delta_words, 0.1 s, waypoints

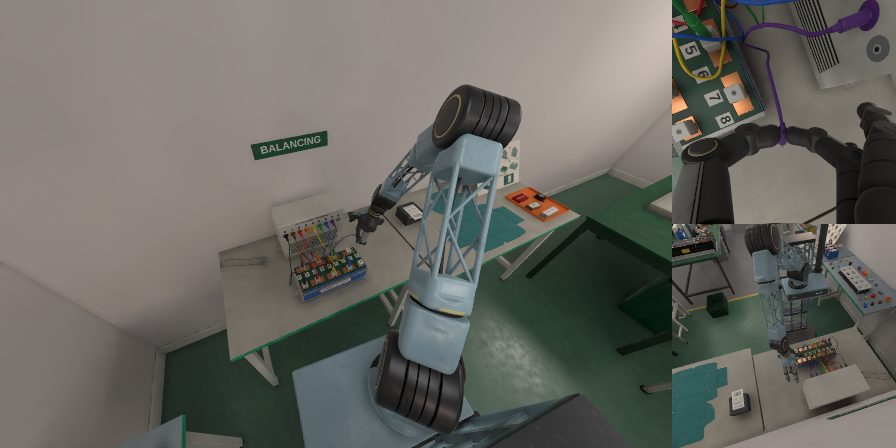R 106 811 730, -31 94 10, 2 -10 99, 4, tips 0 -16 158, 30 98 175, 0 11 160, -30 95 176. Camera 955, 0 71 71, 100 0 0

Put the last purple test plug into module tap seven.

R left 15 up 24 near 23 tipnear 1 cw 4 tipleft 16 close 4t500517488i500498501m500472479r500501500
